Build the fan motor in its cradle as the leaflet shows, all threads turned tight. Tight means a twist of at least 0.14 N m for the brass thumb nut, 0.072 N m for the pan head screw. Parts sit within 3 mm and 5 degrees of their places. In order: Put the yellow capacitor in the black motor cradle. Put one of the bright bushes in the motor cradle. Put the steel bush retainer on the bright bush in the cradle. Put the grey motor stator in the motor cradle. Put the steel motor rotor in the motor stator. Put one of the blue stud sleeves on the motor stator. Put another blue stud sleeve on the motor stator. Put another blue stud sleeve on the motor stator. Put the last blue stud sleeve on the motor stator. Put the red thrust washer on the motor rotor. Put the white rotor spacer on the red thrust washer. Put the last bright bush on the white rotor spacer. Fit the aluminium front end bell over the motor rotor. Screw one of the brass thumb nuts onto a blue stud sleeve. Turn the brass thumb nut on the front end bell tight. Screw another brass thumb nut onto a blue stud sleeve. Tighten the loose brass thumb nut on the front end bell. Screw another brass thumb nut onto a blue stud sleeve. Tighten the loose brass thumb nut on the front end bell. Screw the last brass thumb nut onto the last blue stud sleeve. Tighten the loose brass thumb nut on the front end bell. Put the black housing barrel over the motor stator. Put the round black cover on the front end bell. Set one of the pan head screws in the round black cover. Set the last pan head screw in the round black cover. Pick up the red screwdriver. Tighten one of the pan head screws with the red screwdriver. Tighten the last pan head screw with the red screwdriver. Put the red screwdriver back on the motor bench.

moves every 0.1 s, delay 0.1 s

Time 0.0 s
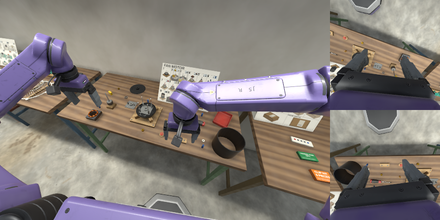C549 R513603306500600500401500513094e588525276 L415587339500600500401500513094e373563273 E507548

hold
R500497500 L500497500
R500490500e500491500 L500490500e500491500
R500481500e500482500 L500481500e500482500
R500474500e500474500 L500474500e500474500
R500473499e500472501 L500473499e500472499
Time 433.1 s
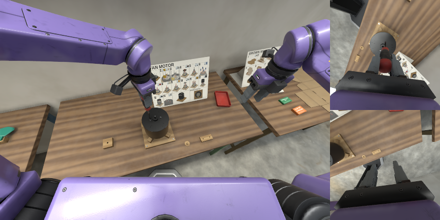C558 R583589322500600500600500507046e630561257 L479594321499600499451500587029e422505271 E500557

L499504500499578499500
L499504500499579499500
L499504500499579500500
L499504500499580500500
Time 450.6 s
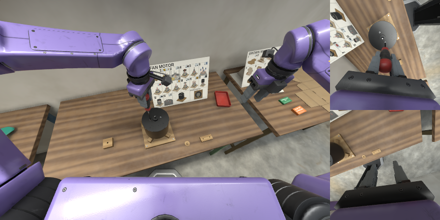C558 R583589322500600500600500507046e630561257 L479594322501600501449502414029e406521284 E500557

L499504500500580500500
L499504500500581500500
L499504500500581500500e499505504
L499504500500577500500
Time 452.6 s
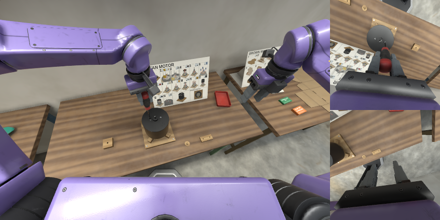C558 R583589321500600500600500507046e630561257 L479592321501600499413500452029e405522284 E500557

L500498500499421501500
L500498500499421501500e506490493
L500498501500420501500
L500499500500420500500
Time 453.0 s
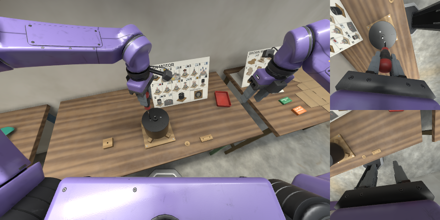C558 R583589321500600500600500507046e630561257 L479592322501600499477499403029e407520283 E500557

L500499500499420501500
L500499500499421500500
L500499500499421501500e509489491
L500499501499421501500
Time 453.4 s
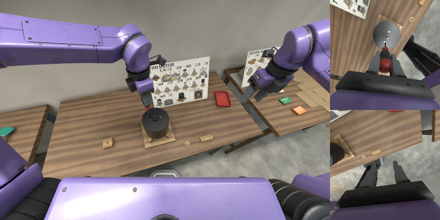C558 R583589321500600500600500507046e630561257 L480591322501600499557499418029e408517281 E500557

L500499500499421501500
L500498500499421501500e511487489
L500498500499421501500
L500498500499420501500
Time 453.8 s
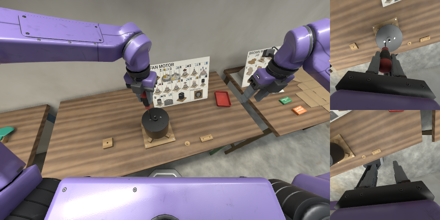C558 R583589321500600500600500507046e630561257 L480591322501600499599499487029e411513278 E500557

L500499500499420501500
L500499500499420501500e516485486
L500499501499421501500
L500498501500421501500e515488488
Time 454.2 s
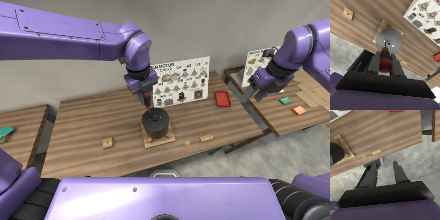C558 R583589321500600500600500507046e630561257 L480591322501600499576500565029e415510274 E500557

L500498500500421501500e509493493
L500498500500421501500e503497497
L499499500499421500500
L499499500499421500500
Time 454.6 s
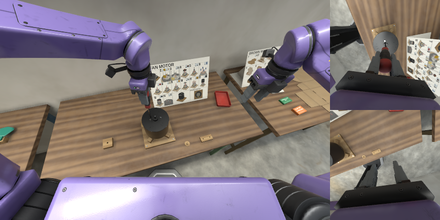C558 R583589321500600500600500507046e630561257 L480590322501600500503500600029e419507272 E500557

L500499501499424500500
L501499500499428500500e531484479
L501499500499443500500e539482474
L500499500500464500500
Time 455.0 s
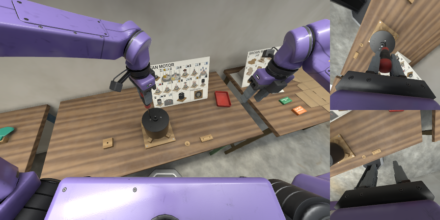C558 R583589321500600500600500507046e630561257 L480590322501600499430501571029e423504268 E500557

hold
hold
L499500501500498500500
hold
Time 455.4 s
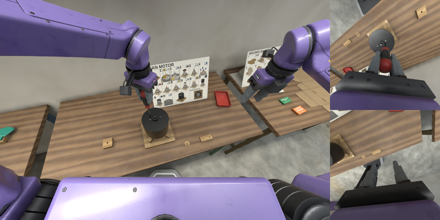C558 R583589321500600500600500507046e629561257 L480590322501600499412501547029e431501263 E500557

L500499500
hold
hold
hold
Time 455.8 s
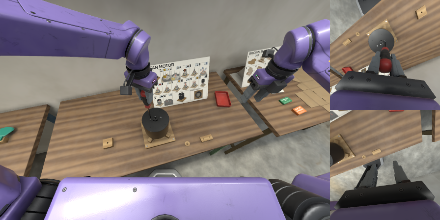C558 R583589321500600500600500507046e630561257 L480590322501600499411501546029e431501263 E500557

hold
L499504498500500501500
L498508496e507499498
L498510496e509499498
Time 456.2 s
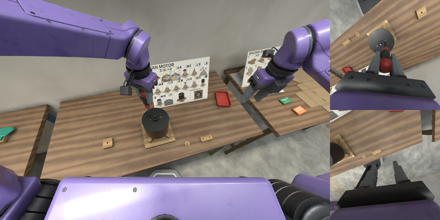C558 R583589321500600500600500507046e630561257 L480591322501600499411501546029e431501263 E500557

L499509497
L500508498
L500507500
L499506500
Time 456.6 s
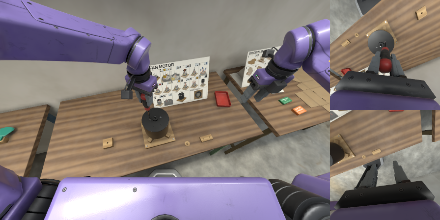C558 R583589321500600500600500507046e630561257 L479594321500600499411501546029e433500262 E500557

L499505500500503500500
L499504500500523501500
L500504499500546501500e477510517
L499504500500565501500
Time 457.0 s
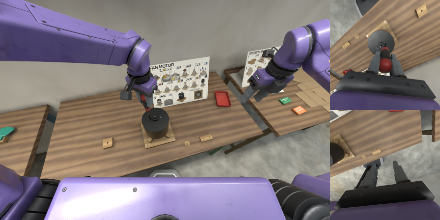C558 R583589322500600500600500507046e630561257 L479594322500600499416500555029e433501264 E500557

L499504501499575500500
L498504501499579500500
L498504501499580500500
L499504500500581500500
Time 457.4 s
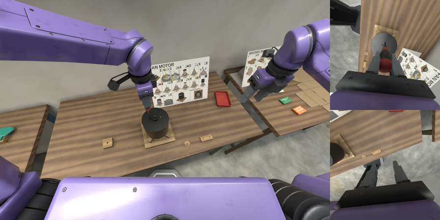C558 R583589321500600500600500507046e630561257 L479594321499600499477500597029e424504270 E500557

L499504501500581500500e479514516
L499504501500581500500e481514514
L499504501499581500500e483514513
L499504501499581500500e483514513
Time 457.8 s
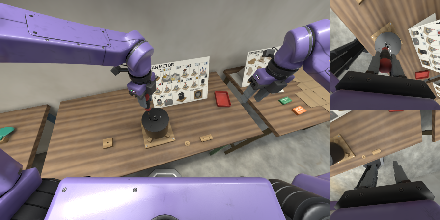C558 R583589322500600500600500507046e630561257 L479594322498600501557501582029e418509275 E500557

L499504500500581500500e484514512
L499504500500581499500e485514511
L499504500500581499500
L500504500499581500500
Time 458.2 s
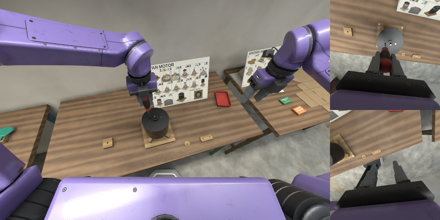C558 R583589322500600500600500507046e630561257 L479594322499600502599501512029e413512278 E500557

L500504500499581500500
L500504500499581500500
L500504500499581500500
L499504500499581499500e491511508
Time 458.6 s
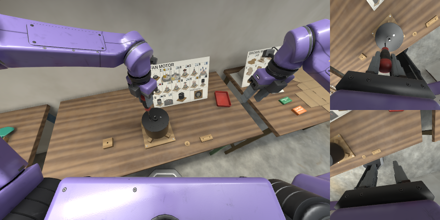C558 R583589321500600500600500507046e630561257 L479594322500600502575501433029e410516281 E500557

L499504500499581500500
L499504500499581500500
L500504499499581500500
L500504499499581500500
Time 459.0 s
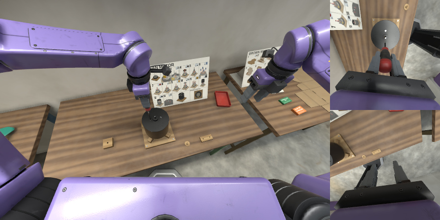C558 R583589322500600500600500507046e630561257 L479595322501600501500501400029e407519283 E500557

L499504500499581500500
L499504500499581500500
L499504500499581500500
L499504499499581500500e499506504
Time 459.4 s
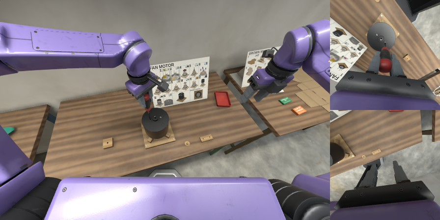C558 R583589321500600500600500507046e630561257 L479595322501600500425501434029e405522285 E500557

L499504499500581500500
L499504499500581500500
L499504500500577501500
L499504500499558501500
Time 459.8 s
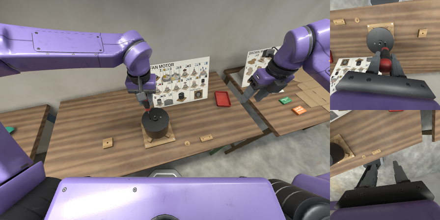C558 R583589322500600500600500507046e630561257 L479594322501600500401501512029e405524286 E500557

L499504500499535501500
hold
L499504500
hold
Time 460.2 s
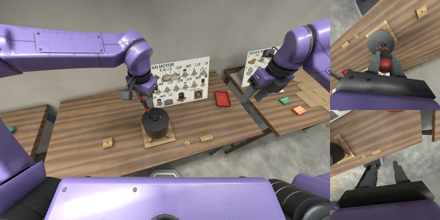C558 R583589321500600500600500507046e630561257 L479594321500600499413500549029e405525286 E500557

hold
L499498500500497500500
L499493500500489500500
L499492500500469500500
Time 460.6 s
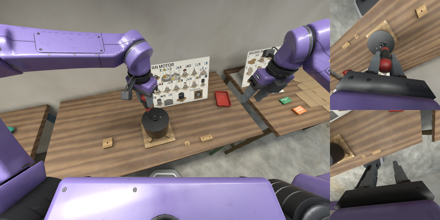C558 R583589321500600500600500507046e630561257 L479594321500600499413500549029e405524286 E500557

L499492500500448501500
L500495499500432501500e504492495
L501497499500424501500e505491495
L501498500500421500500
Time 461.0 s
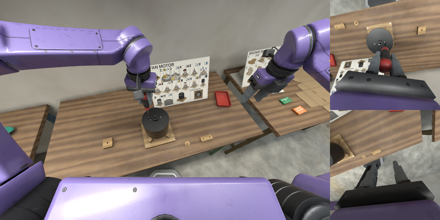C558 R583589321500600500600500507046e630561257 L479592321500600499400500500029e405523285 E500557

L501498500500420500500
L500499500500419500500
L500499500500419501500
L500498499501419501500e506490493
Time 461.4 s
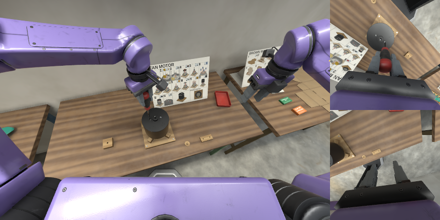C558 R583589321500600500600500507046e630561257 L479592321500600499434499425029e406521284 E500557

L501498500501419501500
L501498499501419501500
L501498500501419500500
L500498500501419500500e508489492
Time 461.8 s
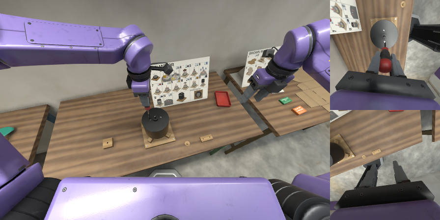C558 R583589321500600500600500507046e630561257 L480592321500600500513500401029e408518282 E500557

L500499500501419500500
L500498499501419500500
L500499499500419501500e511487490
L500498499500419500500
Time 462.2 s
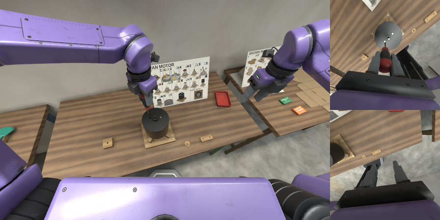C558 R583589321500600500600500507046e630561257 L480591321500600500583500444029e410515279 E500557

L500498500500419500500
L500498500501419500500
L500498500501419501500e516485487
L500499499501419501500
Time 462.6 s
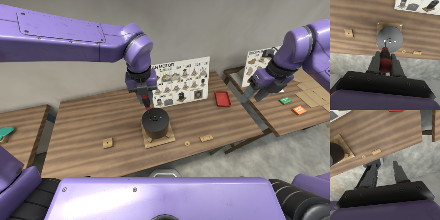C558 R583589321500600500600500507046e630561257 L480591321499600500597500526029e413511276 E500557

L501498499501423500500
L501499500501442500500
L500499500
hold
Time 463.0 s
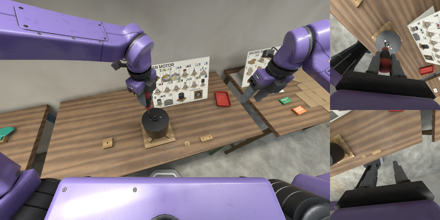C558 R583589321500600500600500507046e630561257 L480591321499600500553500585029e418507272 E500557

hold
L500500500500498500500
hold
hold
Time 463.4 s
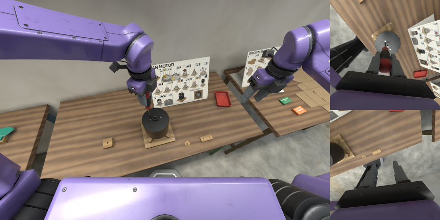C558 R583589321500600500600500507046e630561257 L480591321499600500546500589029e419507272 E500557

hold
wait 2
L498503501499500500500
L496506501
L496508502
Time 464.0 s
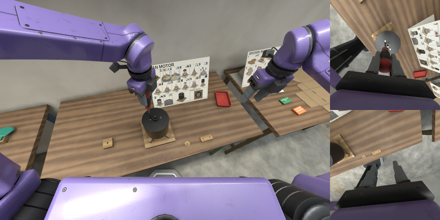C558 R583589321500600500600500507046e630561257 L480591321499600500546501589029e419507272 E500557

L497509501
L499508500
L500507500
L500506500
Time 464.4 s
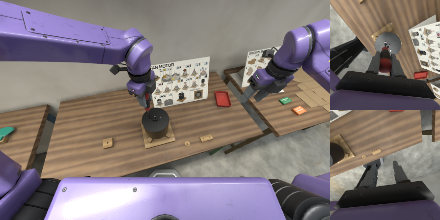C558 R583589321500600500600500507046e630561257 L479594321499600499546501589029e419508273 E500557

L500505500500504500500
L500504500499524500500e497504504
L500503500499548500500e492508508
L499503500499568500500
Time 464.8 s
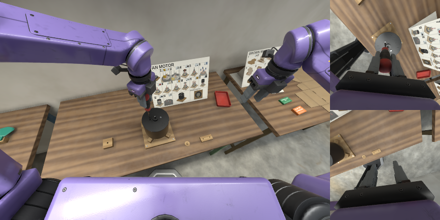C558 R583589321500600500600500507046e630561257 L479595322499600500555501583029e419508274 E500557

L499503500499578500500
L499503500499581500500
L499503500499583500500e485513511
L499503500499583500500
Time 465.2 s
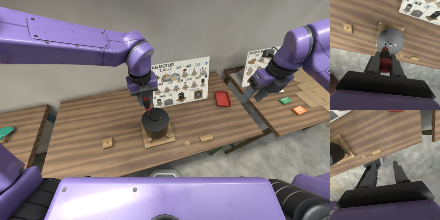C558 R583589321500600500600500507046e630561257 L479595322498600501598502520029e415511277 E500557

L499503500499584500500
L499503500500584500500
L499503500500580500500e490511507
L499503500500559500500
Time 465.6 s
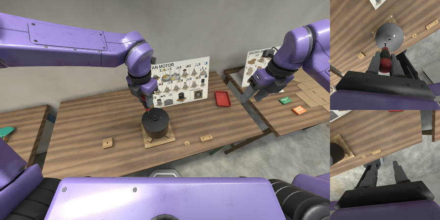C558 R583589321500600500600500507046e630561257 L479595322499600501578501438029e411515280 E500557

L499503500500536500500
hold
hold
hold
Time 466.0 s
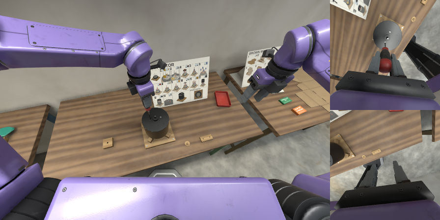C558 R583589322500600500600500507046e630561257 L479595322500600502547501412029e409517281 E500557

hold
L499503500500516501500
L499503500500533501500
L499503500500547501500
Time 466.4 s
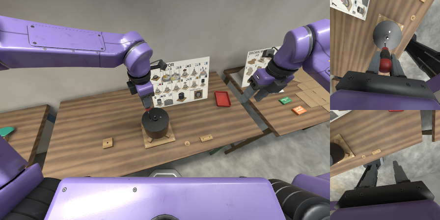C558 R583589322500600500600500507046e630561257 L479595322500600502540501409029e409517281 E500557

L499503500500551500500
L498503501500539500500
L499503501500524500500
L499503501
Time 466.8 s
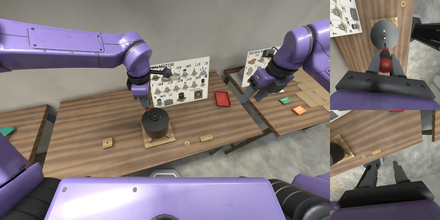C558 R583589322500600500600500507046e630561257 L479595322501600501495501400029e407519282 E500557

hold
hold
hold
L499503500500517500500
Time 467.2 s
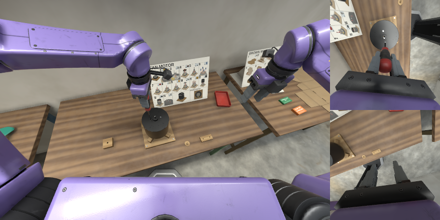C558 R583589322500600500600500507046e630561257 L479595322501600501489501401029e407520283 E500557

L499503500500533500500
L499503500500547500500
L499503501500551501500
L499503501500540501500
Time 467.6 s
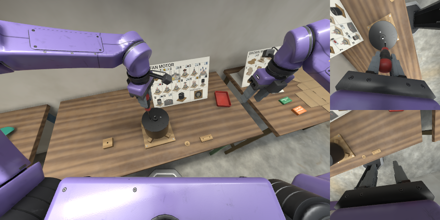C558 R583589321500600500600500507046e630561257 L479595322501600501459501409029e406520283 E500557

hold
hold
hold
hold
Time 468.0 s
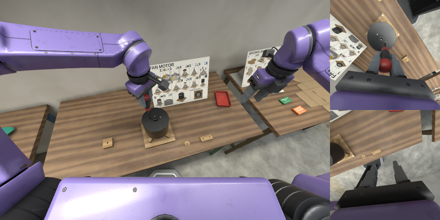C558 R583589322500600500600500507046e630561257 L479595322501600500436501423029e406522284 E500557

hold
L499497500500497500500e502495496
L500490500500494500500e501493494
L500477500500491499500
L502467500500489496500
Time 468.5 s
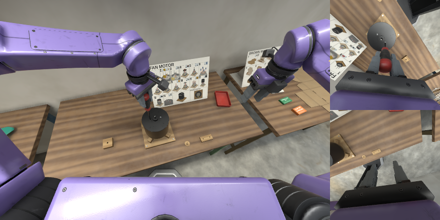C558 R583589321500600500600500507046e630561257 L479594322502600500438501422029e406521283 E500557

L506469499499482489500
L510478499497474482500
L512491500495467477500
R497500500500501500500 L513502500492464475500
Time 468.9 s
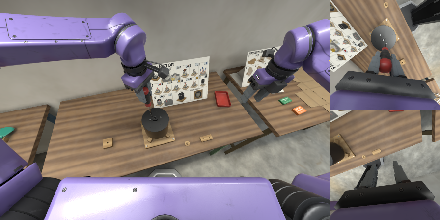C558 R583589322500600500600500507046e629561257 L481585322510600501452505413029e402520281 E500557

R486500500500508500500 L514508500489463474500
R474500500500516500500 L514511499487463474500
R460500500500525500500 L514511499484464474500
R451500500500531500500e488498532 L514511499482465473500
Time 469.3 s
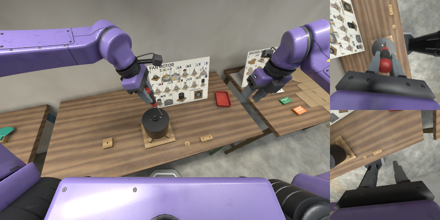C558 R581589321500600500600500501046e629561258 L485587321536593500489504401029e393528280 E500557

R445500499500535500500 L513510500479467473500
R442501499500537500500 L513510500477468473500
R442501499500538500500 L513510500475470474500
R442501499500538500500 L513510499473472474500
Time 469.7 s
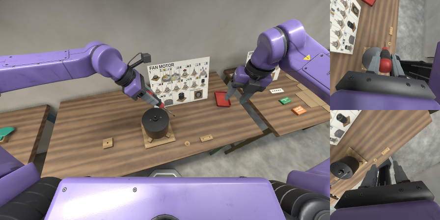C558 R565589321500600500595500468046e625560269 L490590321560580500523482404029e385538278 E500557

R442501499500537500500 L512510499471474474500
R442500499500537500500 L511509499469476474500
R442500499500537500500 L511509500468478474500
R442500499500538500500 L510509500466480474500
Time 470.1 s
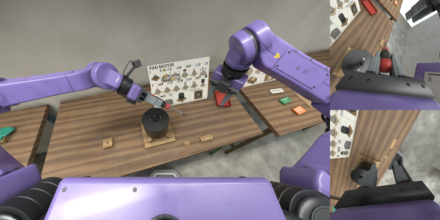C558 R548589321501600499575499434046e617560282 L493593321580560499539447424029e379549277 E500557

R442501499501538501500 L510509500465482474500
R442501499500538501500e455511538 L510508500464485474500e491553497
R442501499500538501500e452512536 L510508500463487474500e494560497
R443501499500537500500 L509509500464490474500e497564495
